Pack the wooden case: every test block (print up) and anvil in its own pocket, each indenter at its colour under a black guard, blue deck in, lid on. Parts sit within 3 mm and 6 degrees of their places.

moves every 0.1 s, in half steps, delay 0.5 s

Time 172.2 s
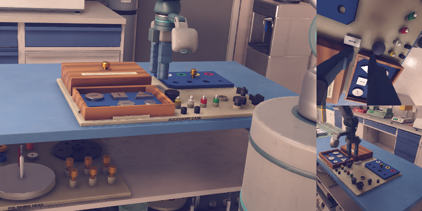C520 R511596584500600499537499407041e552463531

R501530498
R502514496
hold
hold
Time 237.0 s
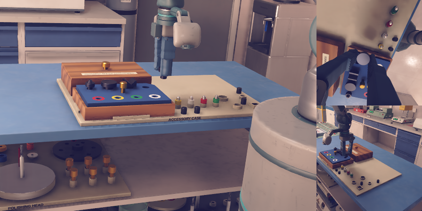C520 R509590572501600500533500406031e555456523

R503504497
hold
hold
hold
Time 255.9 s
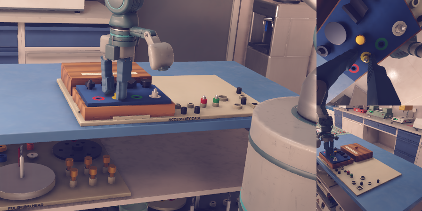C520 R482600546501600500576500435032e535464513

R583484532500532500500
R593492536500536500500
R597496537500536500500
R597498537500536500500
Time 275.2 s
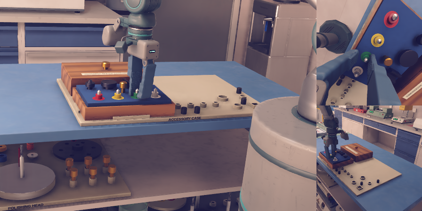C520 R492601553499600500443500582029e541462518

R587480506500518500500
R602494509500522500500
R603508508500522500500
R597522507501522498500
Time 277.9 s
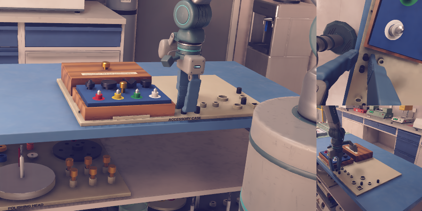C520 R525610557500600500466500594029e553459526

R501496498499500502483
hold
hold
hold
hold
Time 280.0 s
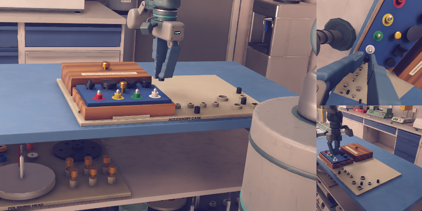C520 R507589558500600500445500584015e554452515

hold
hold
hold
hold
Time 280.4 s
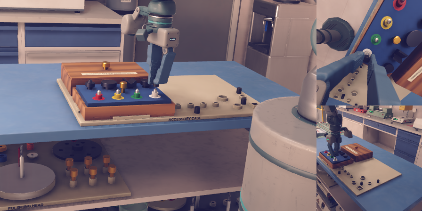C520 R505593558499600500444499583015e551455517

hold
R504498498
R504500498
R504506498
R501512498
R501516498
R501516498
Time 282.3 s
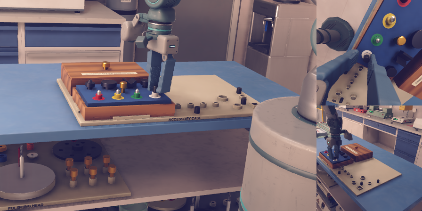C520 R505597558499600500443500582029e548457519

R552478520500472500500
R572490528500460500500
R586496533500452500500
R592498536501448499500
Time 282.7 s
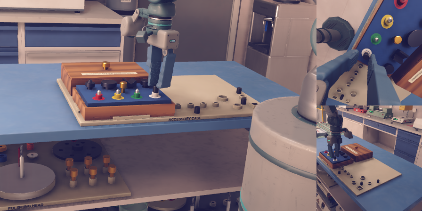C520 R505593558500600500442500581029e550456518

R593498538502448499500
R592500537502448499500
R594504538502448499500
R595510538501448497500
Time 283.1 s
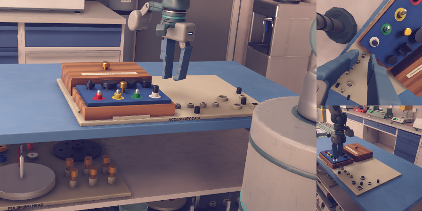C520 R516590563499600500426500567029e557452518

R595518539499446498500
R595524538500446498500
R596528538502448500500
R589532535502450500500
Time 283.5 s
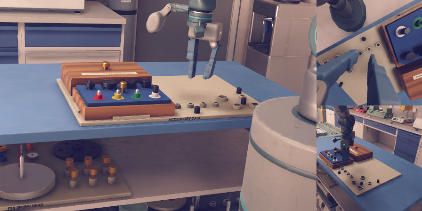C520 R534590571499600500406499535029e566450522

R580534531500454498500
R563534524500464498500
R543530516500476498500
R523524507502488499500
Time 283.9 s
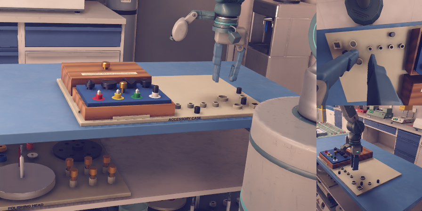C520 R553594579499600499400499499029e574451528

R509520503
R503514499
hold
R501498498500500500500
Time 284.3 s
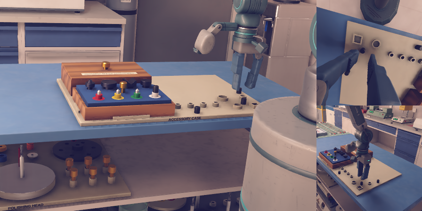C520 R568601585499600499405499470029e580455537

R501496498
hold
hold
hold
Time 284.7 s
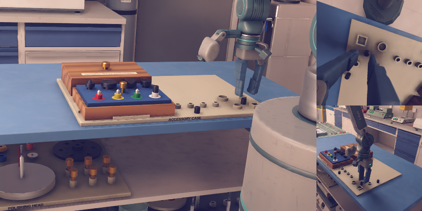C520 R570605586500600500406500467029e581458540

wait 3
R501502498
R501506498
R501520498
R501530498
R503526497
R504510499
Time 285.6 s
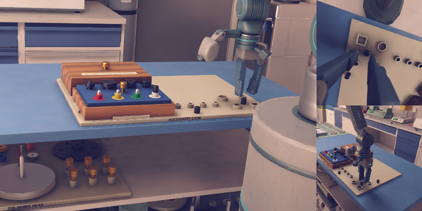C520 R570605586500600500406500467029e581458540

hold
hold
R503498499
hold
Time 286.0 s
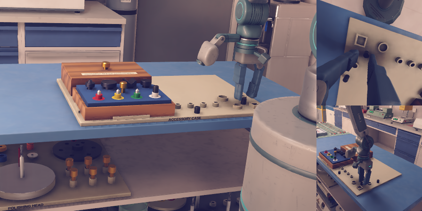C520 R570609586500600499406500467029e580461543

hold
R501498498500500500483
hold
hold
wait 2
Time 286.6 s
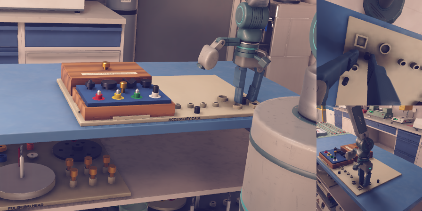C520 R570611586500600500406500467029e580462544

hold
R503492499500500500497
R503486499500500500497
R495474496500500500497
R486458491500500500497
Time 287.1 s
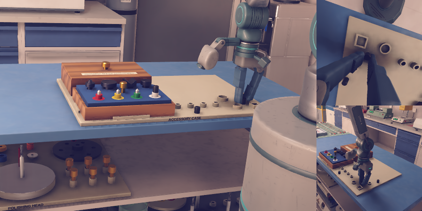C520 R570611586500600499406500467015e580462544

R467448484500500500497
R445446474
R425452467500500500497
R410456460500500500497
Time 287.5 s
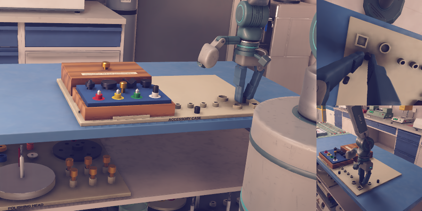C520 R570609587500600499406500467015e580461544

R403460457
R399462456
R401466456
R401472456
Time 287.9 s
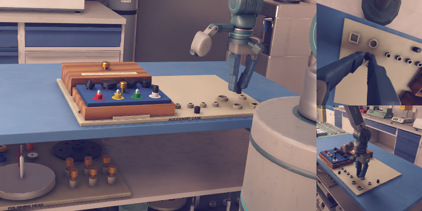C520 R562600583500600500406500467015e578456536

R401476456
R399480456
R399482456
R401488456
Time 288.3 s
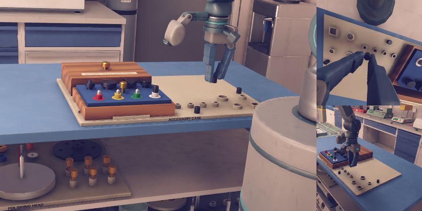C520 R542592575501600500406501467015e570451527

R401492456
R401496456
R399496456
R402498455
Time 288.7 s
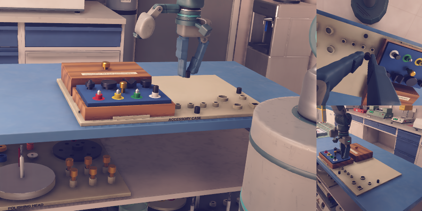C520 R522588567501600500406501467015e562451520

R407500458
R416506462
R433514472
R456522480
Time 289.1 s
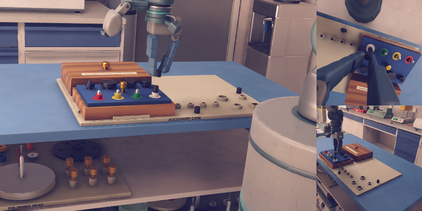C520 R502587558501600500406501467015e552453516

R477522488
R492518493
R499512497
R503506499
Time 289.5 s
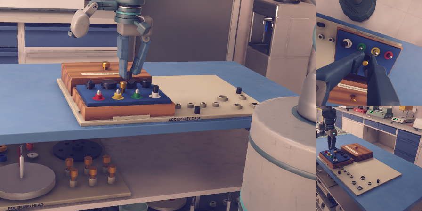C520 R483588550501600500406501467015e542458513

R503500499500500500497
R503496499500500500497
R501496498502500501497
R501496498502500501497
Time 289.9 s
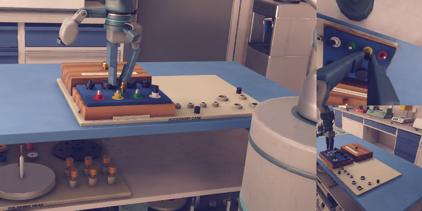C520 R478592549500600499406500467015e537462513

R501496496500500500497
hold
R503498499
hold
hold
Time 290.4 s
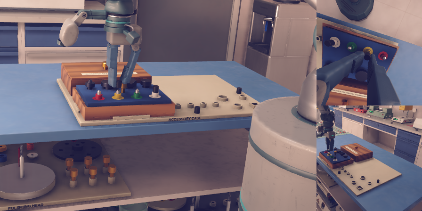C520 R478593549500600500406500467015e537462513

hold
hold
hold
hold
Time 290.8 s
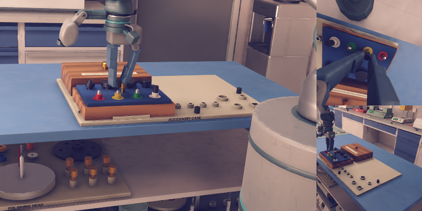C520 R478593549500600500406500467015e537462513

R501500496
R501506496
R503512497
R503516499
R503516499501498503500
R503512497
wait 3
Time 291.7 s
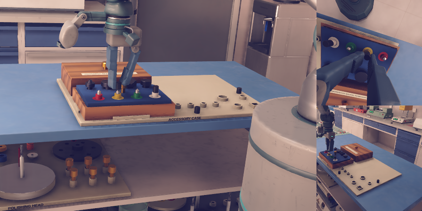C520 R478595549500600500406500467015e536463513

hold
R501496498500500500514
hold
hold
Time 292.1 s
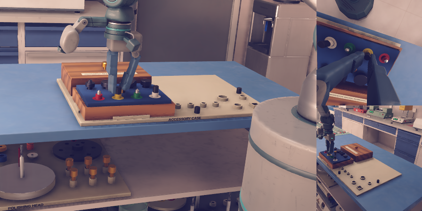C520 R479597549499600500406499466015e535464514

hold
R503498499
hold
R501494498
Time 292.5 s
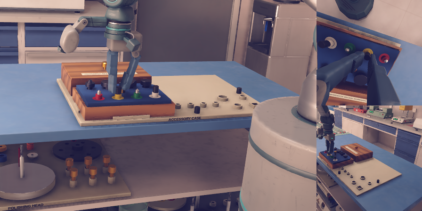C520 R478597549499600500406499466016e535464514

R497484497
R496474494
R498468495
R507466498
R518464502
R538468505
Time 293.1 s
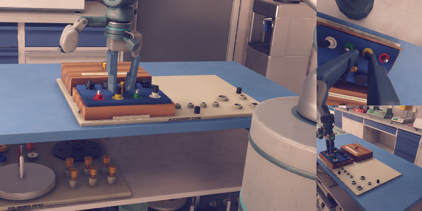C520 R478597549499600500406499466029e535464514

R560480509
R583490513
R599496515
R609498516501502498500
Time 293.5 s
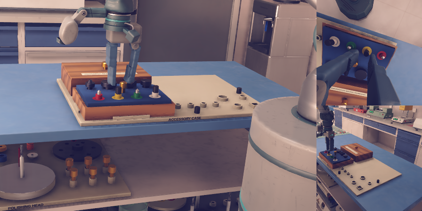C520 R478591548499600500406499466029e537461512

R613500518
R611504517
R611512516
R605520516
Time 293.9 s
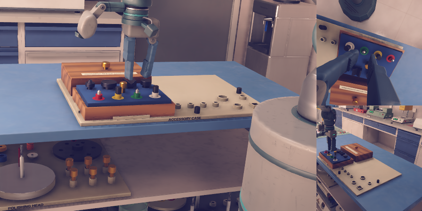C520 R491588551499600500406499466029e545456512

R595526515
R574530512
R553536506
R529542502
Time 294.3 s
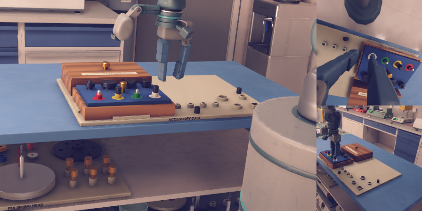C520 R513589554499600500406499467029e556450513

R513548500
R504542499
R503530499
R501514498
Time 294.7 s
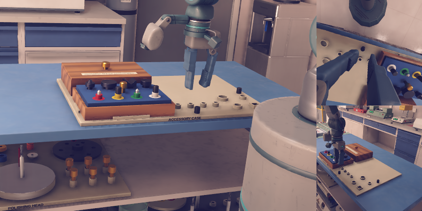C520 R531594557499600500406499467029e563449517

R501504498
hold
hold
hold
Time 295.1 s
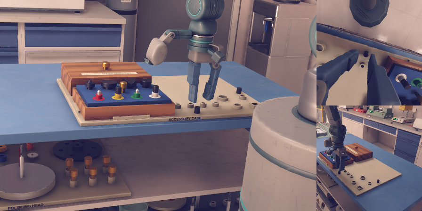C520 R533604558500600500406500467029e560454524

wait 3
R501500498498500499500
R501506498
R503520499
R503530499
R504524499
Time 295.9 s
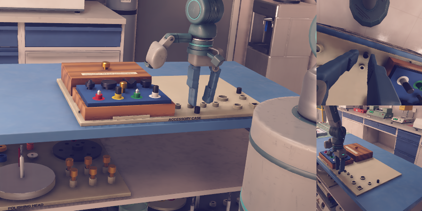C520 R533605558500600500406500467029e558455525

R506510500
hold
hold
hold
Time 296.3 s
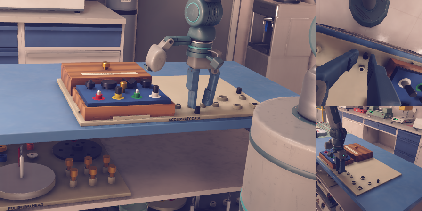C520 R533608558500600499406500467029e557456527

hold
R501498498500500500483
hold
hold
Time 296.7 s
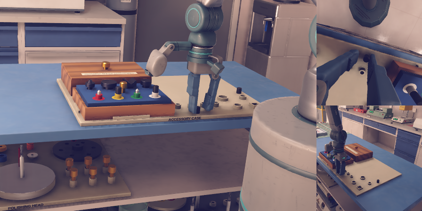C520 R534611558500600499406500467029e556459529

hold
R503496497
R503490497
R501478498500500500496
R491450497
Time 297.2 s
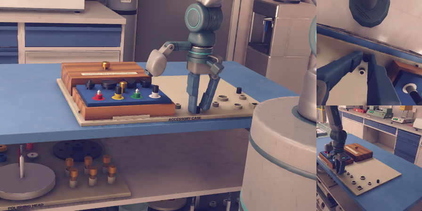C520 R533611558500600499406500467015e556459529

R479422495
R455412490
R434418487
R412434486500500500500
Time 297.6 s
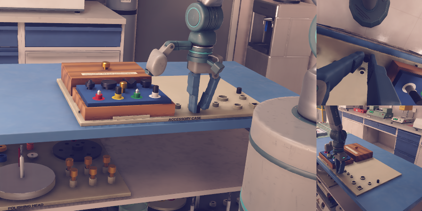C520 R533610558500600499406500467015e556458529

R402446482
R399462481
R398478481
R409500483
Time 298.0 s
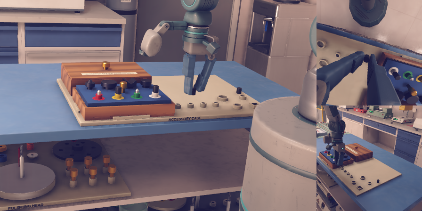C520 R527595557500600499406500467015e560451520

R421516485
R445526489
R464528494
R485524495
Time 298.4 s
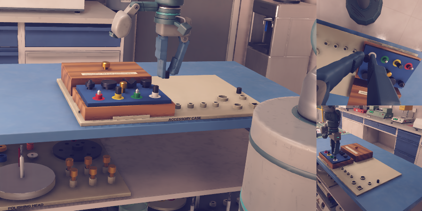C520 R507586554501600500406501467015e556450513

R497518497501500503500
hold
hold
hold
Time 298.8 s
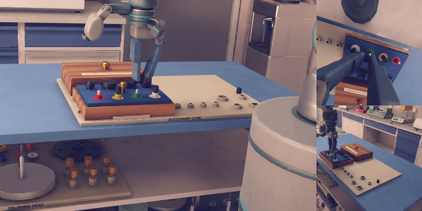C520 R493590551501600499406501467015e546455513

hold
hold
hold
hold
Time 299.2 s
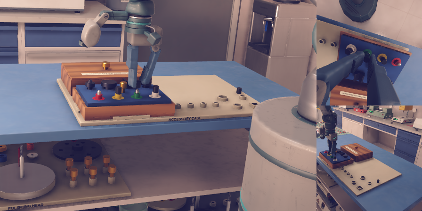C520 R491593551500600500406500467015e543458514

R503500499
R502502501
R502508501
R501512498
R501516496
R503516497
R503510499
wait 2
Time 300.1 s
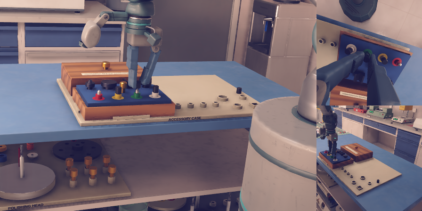C520 R491594552500600500406500467015e543458515

R501500498500500500514
hold
hold
R503500499
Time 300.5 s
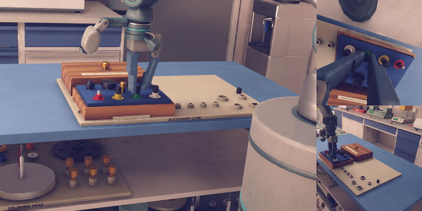C520 R491597551500600500406500467015e541460516

hold
hold
R501492498
R497484497
